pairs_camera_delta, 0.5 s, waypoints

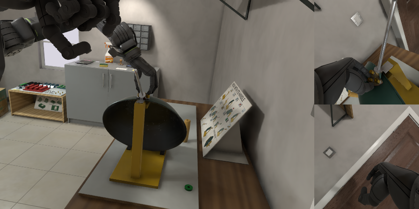R -63 -65 257, 57 80 18, 81 -51 -30, 11, tips 14 23 91, 14 56 92, 5 36 62, -8 34 55, -17 33 50. L -43 -42 788, -8 94 33, -97 -15 18, 12, tips 13 -27 104, 18 -52 105, 3 -51 105, -10 -52 102, -24 -54 92. Base. Camera 538, 8 -94 -33

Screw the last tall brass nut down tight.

R: grip=+1 thumb thumb_x=+0 thumb_y=+0 thumb_z=+0 index index_x=+1 index_y=-1 index_z=+0 middle middle_x=+0 middle_y=+0 middle_z=+0 ring ring_x=+0 ring_y=+0 ring_z=+0 little little_x=+0 little_y=+0 little_z=-1 | L: position x=+1 y=+0 z=-1 rotation rx=+0.4 ry=-4.4 rz=-1.5 grip=-1 thumb thumb_x=+0 thumb_y=+0 thumb_z=+0 index index_x=+0 index_y=+0 index_z=+0 middle middle_x=+0 middle_y=+0 middle_z=+0 ring ring_x=+0 ring_y=+0 ring_z=+0 little little_x=+0 little_y=+0 little_z=+0 | base forward=+0 left=+0 turn_left=+0.0
